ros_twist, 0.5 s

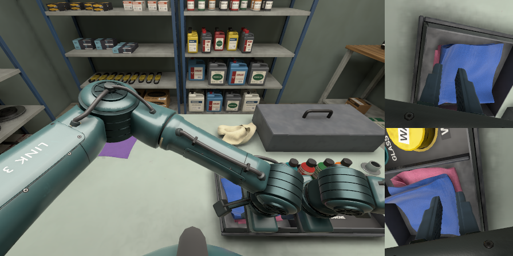R 312 -248 93, 26 0 -97, -97 0 -26, 20. L 310 -138 104, 27 0 -96, 96 -2 27, 20. Base. Head 0 40. Camera 114 0 546, 77 0 -64, 0 -100 0

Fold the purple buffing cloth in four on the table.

right_twist: {linear: {x: 0.000, y: 0.000, z: 0.000}, angular: {x: 0.00, y: 0.00, z: 0.00}}
right_gripper: {position: 0.020}
left_twist: {linear: {x: 0.037, y: 0.075, z: 0.007}, angular: {x: -0.05, y: 0.10, z: 0.30}}
left_gripper: {position: 0.028}
cmd_vel: {linear: {x: 0.000, y: 0.000}, angular: {z: 0.000}}
head: {pan: 0.00, tilt: 0.00}
